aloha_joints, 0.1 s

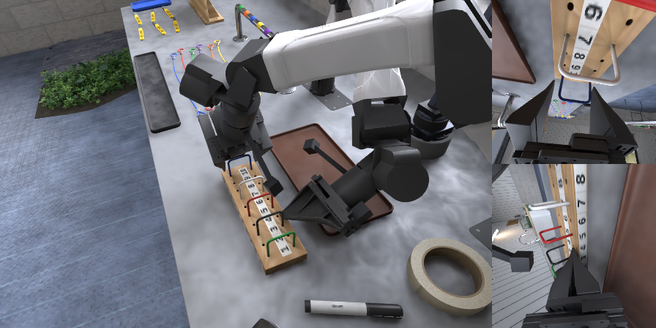R joints 69 36 104 7 144 -44, 362 49 878, 87 1 -49, -49 -9 -87, 0. L joints 46 42 66 49 68 -42, 391 -94 894, -2 -52 -86, 100 -5 1, 66. Camera 523 352 1340, -22 -68 -70, -92 39 -9
[0.803, 0.738, 1.151, 0.854, 1.190, -0.740, 0.87, 1.201, 0.627, 1.811, 0.124, 2.511, -0.765, 0.00]

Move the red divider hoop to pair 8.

[0.802, 0.737, 1.063, 0.950, 1.190, -0.742, 0.87, 1.201, 0.627, 1.811, 0.124, 2.511, -0.765, 0.00]
